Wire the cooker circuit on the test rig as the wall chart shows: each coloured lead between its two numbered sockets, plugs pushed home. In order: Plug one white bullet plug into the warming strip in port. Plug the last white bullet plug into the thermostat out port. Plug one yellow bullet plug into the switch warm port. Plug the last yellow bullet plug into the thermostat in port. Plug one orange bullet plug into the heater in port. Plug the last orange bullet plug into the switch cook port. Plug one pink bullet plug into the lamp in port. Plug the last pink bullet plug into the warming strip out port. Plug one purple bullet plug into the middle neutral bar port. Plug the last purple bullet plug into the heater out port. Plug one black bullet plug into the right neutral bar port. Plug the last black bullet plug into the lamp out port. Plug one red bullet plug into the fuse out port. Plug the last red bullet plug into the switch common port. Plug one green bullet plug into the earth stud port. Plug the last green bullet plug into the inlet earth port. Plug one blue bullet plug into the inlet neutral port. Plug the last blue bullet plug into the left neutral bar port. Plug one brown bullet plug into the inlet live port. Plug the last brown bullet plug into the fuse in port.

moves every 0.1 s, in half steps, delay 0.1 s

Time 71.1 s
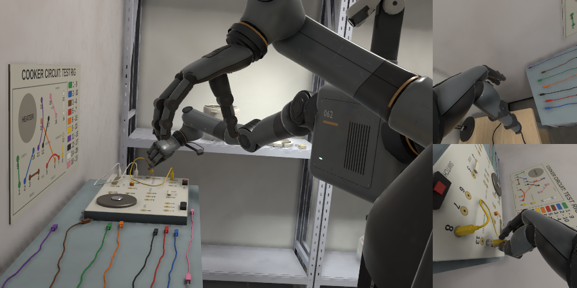C511 R450600662439579508458476412000t516536623i524556625m506545563r486543556e540557615 L498528421500600501594500535096t517513622i529394623m506393625r482393621e588523382

R510494499491550509500
R508502499492554513500
R506504499494552513500
R504508499495546511500
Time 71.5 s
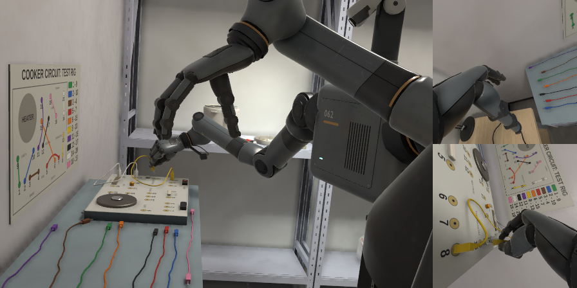C511 R452599663439575525432467434000t516536623i524556625m506545563r486543556e554576608 L498527421500600501594500535096t517513622i529394623m506393625r482393621e588523382

R502508498497536510500
R502506498499522508500
R500504498501512504500
R500504500500506502500
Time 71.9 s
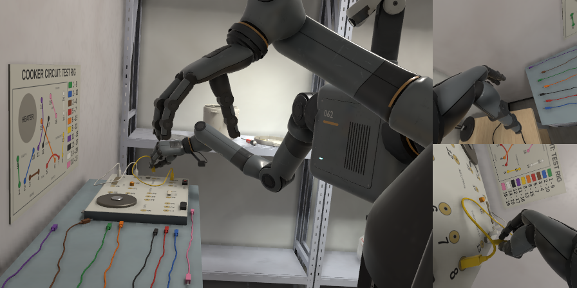C511 R452600663442573537421462452000t516536623i524556625m506545563r486543556e560586599 L498528421500600501594500535096t517513622i529394623m506393625r482393621e588523382

hold
R500500500500502500500
R500500500
hold
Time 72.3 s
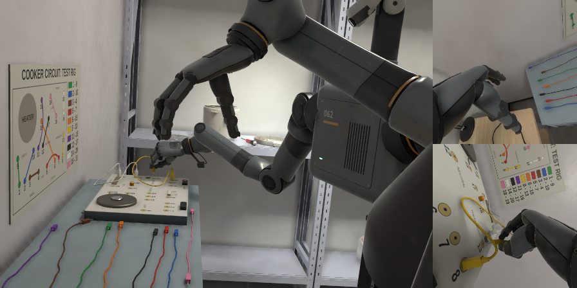C511 R452601663443572538420461454000t516536623i524556625m506545563r486543556e560587597 L498528421500600501594500535096t517513622i529394623m506393625r482393621e588523382

hold
hold
R502504498503500504500
R503508495505502507500
R504510497505502505500
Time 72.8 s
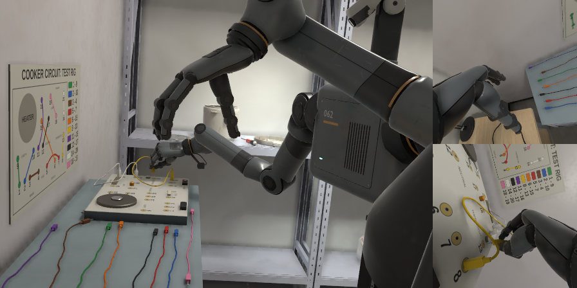C511 R452601663442571539421460454000t516536623i524556625m506545563r486543556e560587597 L498528421500600501594500535096t517513622i529394623m506393625r482393621e588523382

R502510500
R500512500
R500510500
hold
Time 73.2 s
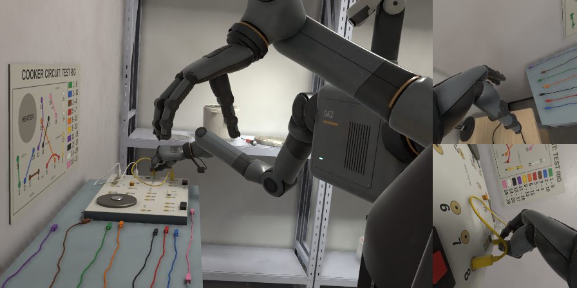C511 R453604663441569541421460454000t516536623i524556625m506545563r486543556e561589595 L498528421500600501594500535096t517513622i529394623m506393625r482393621e588523382

hold
R500504500
hold
hold
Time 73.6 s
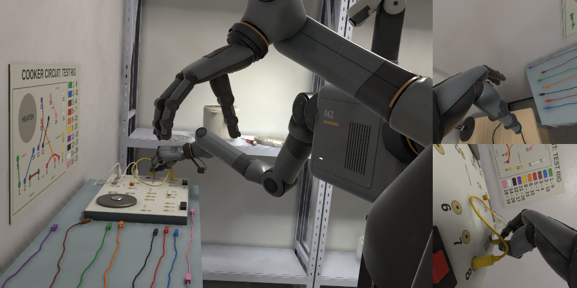C511 R453604663441569541421460454000t516536623i524556625m506545563r486543556e561589595 L498528421500600501594500535096t517513622i529394623m506393625r482393621e588523382

R502504498495498497500
R503504495493498493500t508521492i498476488
R503504495491498493500
R503504495491498493500
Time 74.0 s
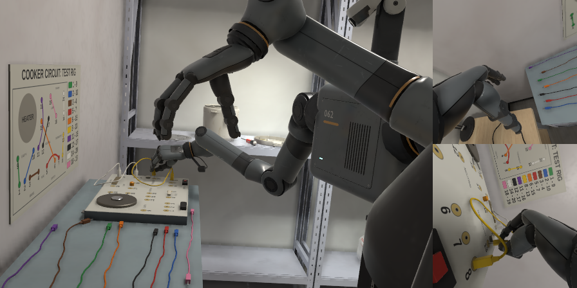C511 R453604662442572538420460454000t516536623i524556625m506545563r486543556e561588596 L498528421500600501594500535096t517513622i529394623m506393625r482393621e588523382

R503506495491498491500
R503506495493498491500
R505506495493498493500
R505506495491498493500
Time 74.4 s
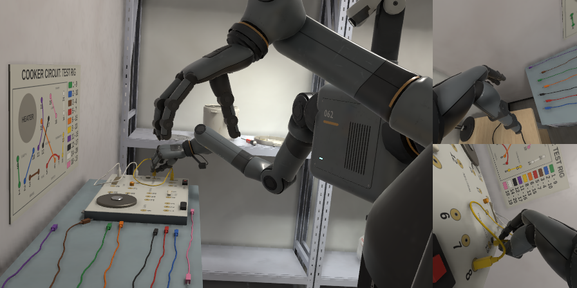C511 R454604661445577534419462455000t516536623i524556625m506545563r486543556e561587598 L498528421500600501594500535096t517513622i529394623m506393625r482393621e588523382

R504508497
R502510498
R500510498
Rt503522491
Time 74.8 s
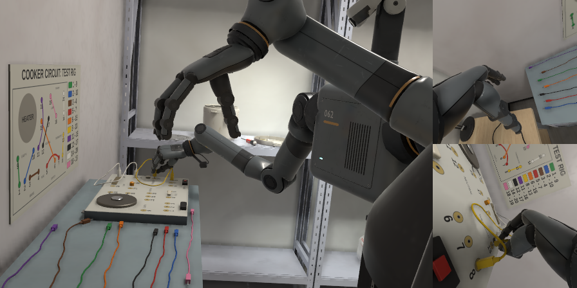C511 R455605661447579531419462456000t516536623i524556625m506545563r486543556e561586598 L498527421500600501594500535096t517513622i529394623m506393625r482393621e588523382

hold
hold
hold
R502502502500500498500
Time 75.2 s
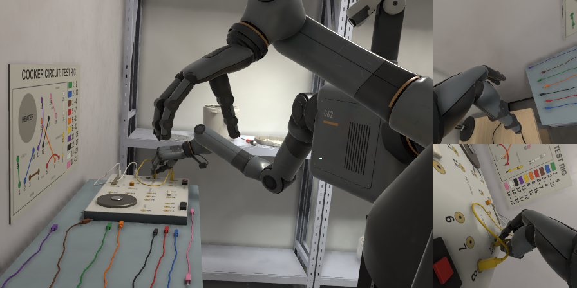C511 R454605660447579531419462456000t512537622i524555625m506545563r486543556e561587598 L498528421500600501594500535096t517513622i529394623m506393625r482393621e588523382

hold
R504502501496500503500t507520492i498478489
R506502501493500507500
R506504501495500505500
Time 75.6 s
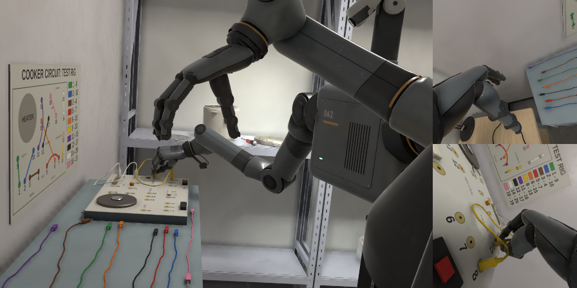C511 R455605660447579530419462456000t512537622i524555625m506545563r486543556e561587598 L498528420500600501594500535096t517513622i529394623m506393625r482393621e588523382

R504508503t506519493i498479490
R503512504498500500500
R503518504
R503522504
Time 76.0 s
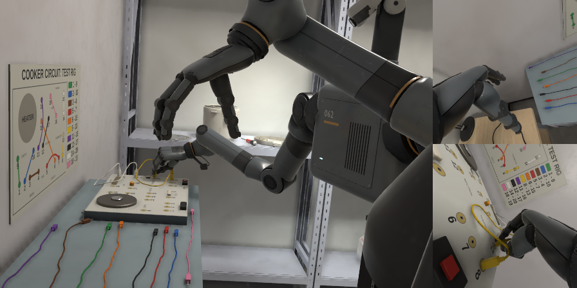C511 R455606660444578528420458457000t511538622i524555625m506545563r486543556e561587598 L498528420500600501594500535096t517513622i529394623m506393625r482393621e588523382

R501526506
R501528506t508517494
R501528506
R501530508
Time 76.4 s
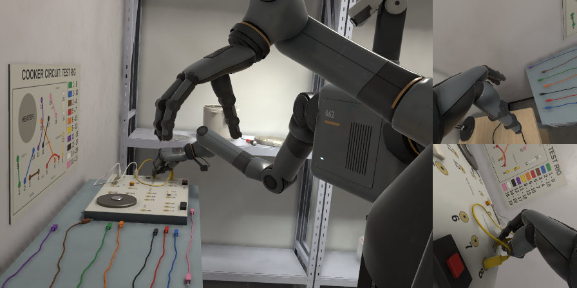C511 R455607660444578528420458457000t510540621i524555625m506545563r486543556e561587598 L498528420499600501594500535096t517513622i529394623m506393625r482393621e588523382

R501532508
hold
hold
R499524506
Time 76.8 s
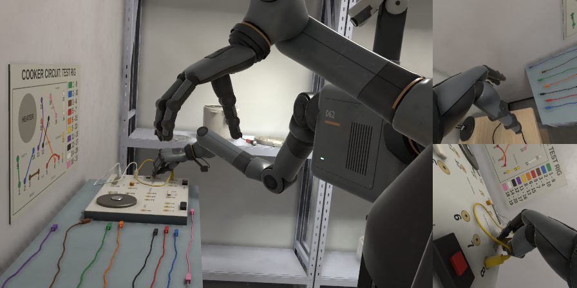C511 R455607661444578528420458457000t509541621i524556625m506545563r486543556e561587598 L499528420499600501594500535096t517513622i529394623m506393625r482393621e588523382

R499516506
R499510504
R499506504
R501506504
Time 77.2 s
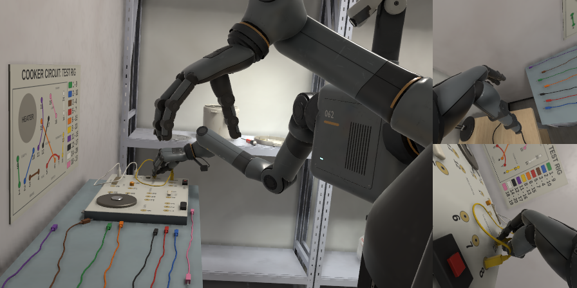C511 R455607661444578528420458458000t509541621i524555625m506545563r486543556e561587598 L498528420500600501594500535096t517513622i529394623m506393625r482393621e588523382

hold
hold
R500502502
hold
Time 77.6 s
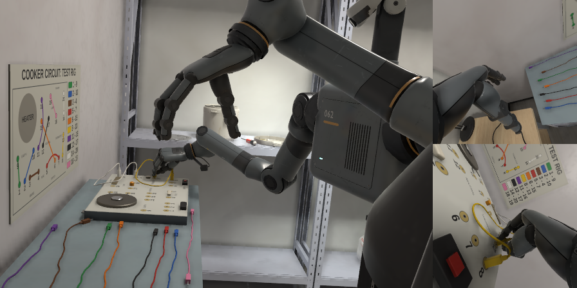C511 R455607661445579527420458458000t509540621i524555625m506545563r486543556e561587598 L498528420500600501594500535096t517513622i529394623m506393625r482393621e588523382

hold
R500502502
R500500500
hold
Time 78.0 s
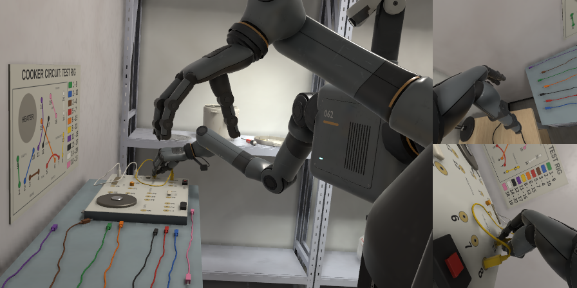C511 R455607661445579527420458458000t510540621i524555625m506545563r486543556e561587598 L498528420500600501594500535096t517513622i529394623m506393625r482393621e588523382

hold
hold
hold
R500504502t508510497i499485494m500500503r500499502
R501506504t506499500i500498498m500500506r500497506
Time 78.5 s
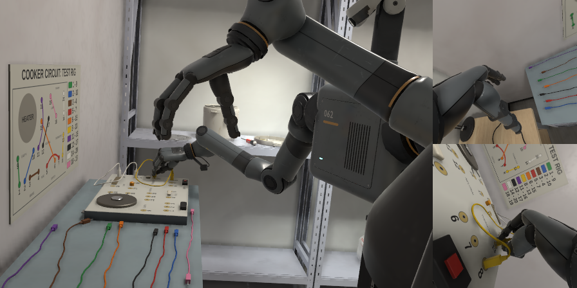C511 R455607661445579528420458458000t510540621i524555625m506545563r486543556e561587598 L498528421500600501594500535096t517513622i529394623m506393625r482393621e588523382

Rt505492502i501506500m500498508r500499507
R500508502t505491502i501507500m500499508r500500507
Rt506492501i501506500r500500505
Rt505494501i500503500m500501503r500499503
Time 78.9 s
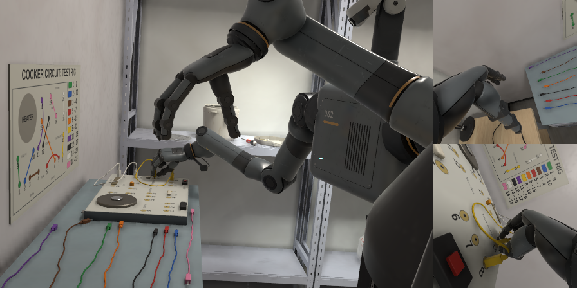C511 R455607661445579528419459458003t514533623i525562625m506543573r487541565e561587598 L498528421500600501594500535096t517513622i529394623m506393625r482393621e588523382

Rt504495501
Rt503496501i500499500
hold
R502504500
R502498500
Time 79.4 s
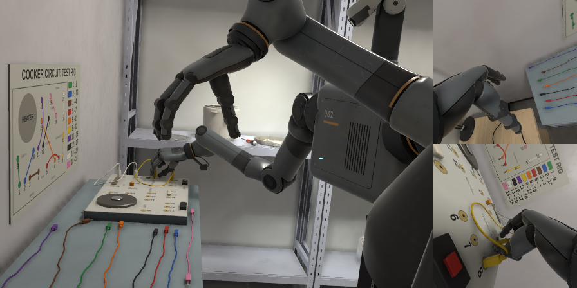C511 R455607661445579528419459458008t518528624i525563625m506544575r487540567e561586598 L498528420500600501594500535096t517513622i529394623m506393625r482393621e588523382

R500492500t501499500
R500486500
R502484500t500500499
R502488500t499501499
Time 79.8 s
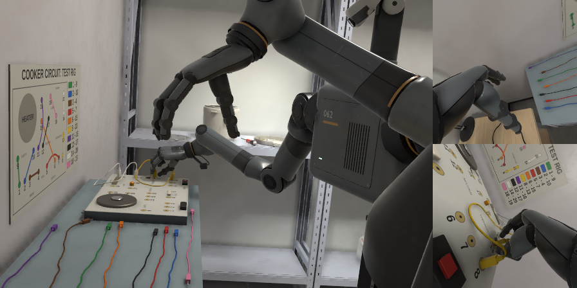C511 R455605661445579527419459458009t519528624i525562625m506544575r487540567e561586598 L498528421500600501594500535096t517513622i529394623m506393625r482393621e588523382

hold
Rt498502500
hold
R500498500502496500500
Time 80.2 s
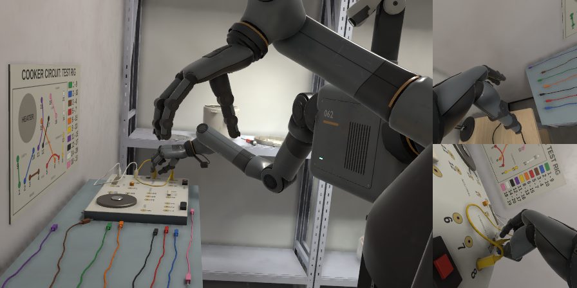C511 R455604661445579528420458458007t517529623i525562625m506544575r487540567e561586599 L498527421500600501594500535096t517513622i529394623m506393625r482393621e588523382

R498496500503482492500
R497492505506466483500
R495492505509458481500
R492492503509454481500
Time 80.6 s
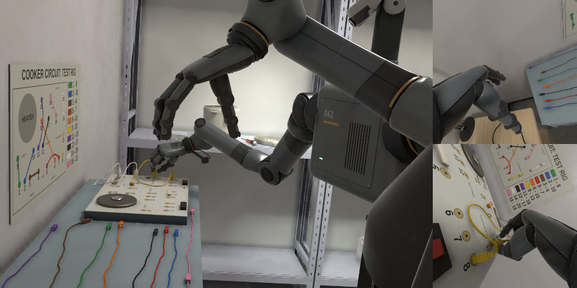C511 R455603661447582521425466443006t517530623i525562625m506544575r487540567e559581604 L498527421500600501594500535096t517513622i529394623m506393625r482393621e588523382

R492490503510458483500
R492488501510464486500
R496492501507478491500
hold
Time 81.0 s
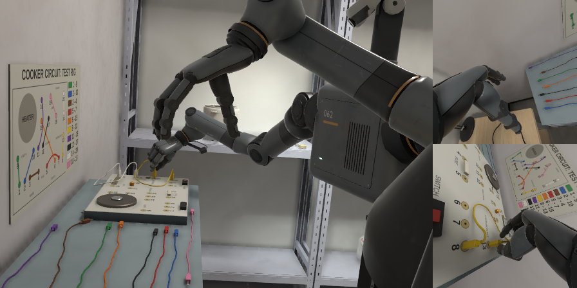C511 R453602661451586513442479421006t517530623i525562625m506544575r487540567e550568613 L498528421500600501594500535096t517513622i529394623m506393625r482393621e588523382

hold
hold
R502504500
R502508500
R502512500
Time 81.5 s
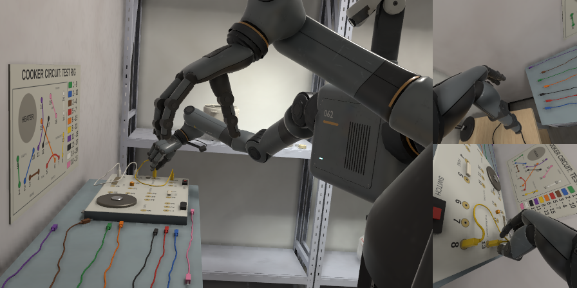C511 R453602661452587513443480420006t517530623i525562625m506544575r487540567e548566614 L498527421500600501594500535096t517513622i529394623m506393625r482393621e588523382

R502512500
R500510500
R500506500
hold
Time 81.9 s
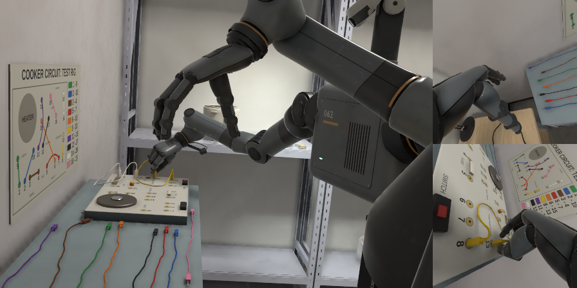C511 R453605662452587513443480420006t517530623i525562625m506544575r487540567e548566613 L498527421500600501594500535096t517513622i529394623m506393625r482393621e588523382

R500502500500498500500
R500500500
hold
Rt500502500i500498500
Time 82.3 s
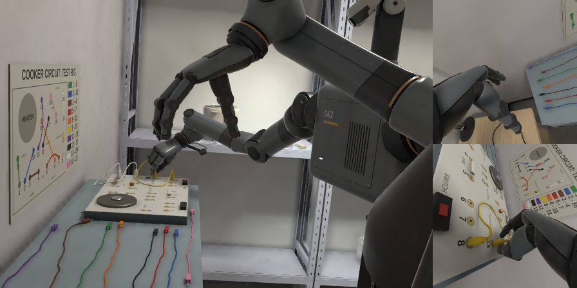C511 R453605662452587512444480420006t517530623i525562625m506544575r487540567e547566614 L498528421500600501594500535096t517513622i529394623m506393625r482393621e588523382

Rt500504500i500496500
Ri500496500
Rt500504500i500495500
Rt500502500i500495500
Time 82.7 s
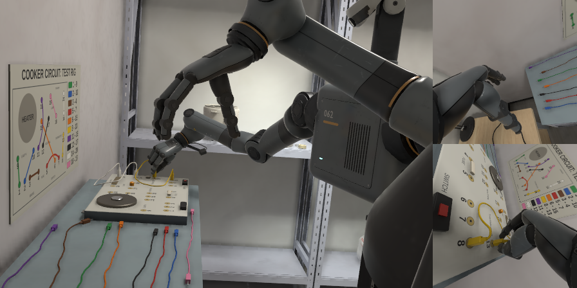C511 R453605661452587512444480420002t517533623i525559625m506544575r487540567e548566614 L498528421500600501594500535096t517513622i529394623m506393625r482393621e588523382

Rt501504499i500495499
Rt502514496i499486495m500500497r500500498
Rt502523492i498479490r500500497
Rt503524491i498477489m500500497r500500497
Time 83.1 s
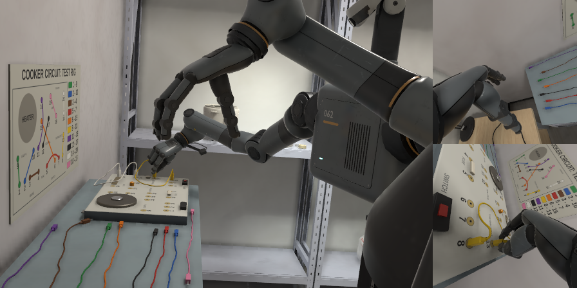C511 R453605661452587512444480420000t516535623i524556625m506544573r487540565e548566614 L498528421500600501594500535096t517513622i529394623m506393625r482393621e588523382

Rm500500497r500500497
Rt505523491m500500497r500500497
Rm500500497r500500497
Rt506523491m500500497r500500497
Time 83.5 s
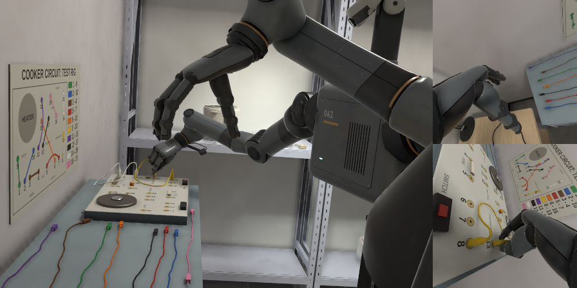C511 R453605661452587512444480420000t513536623i524555624m506544569r487540561e548566613 L498528421500600501594500535096t517513622i529394623m506393625r482393621e588523382

hold
Rm500500497r500501497
hold
R502500502501500506500t506522491i498480490m500500497
R504502501501500510500m500501498r500501499
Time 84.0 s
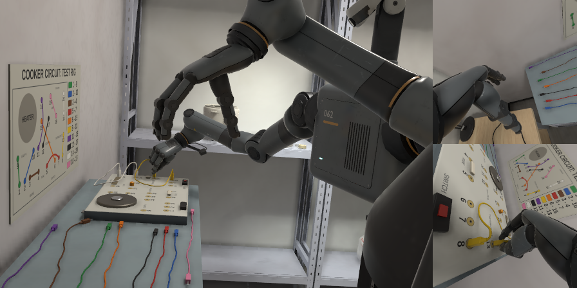C511 R453605661451587512444480420000t513536623i524554624m506544565r487541557e548566613 L498528421500600501594500535096t517513622i529394623m506393625r482393621e588523382

R504504501
R502508502t507521492r500501499
R500512502
R501518504
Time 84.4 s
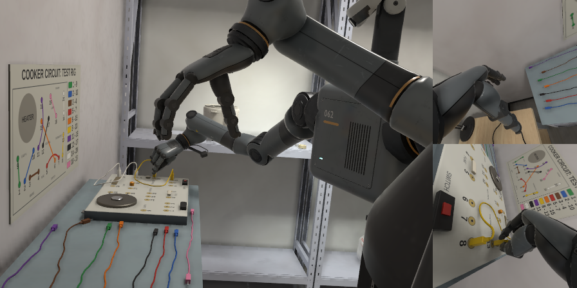C511 R454605661448584512445477420000t513537623i524555624m506545563r486542556e549567613 L498527420500600501594500535096t517513622i529394623m506393625r482393621e588523382

R501522506i499481491
R501526506t507520493
R501528506
R499528504
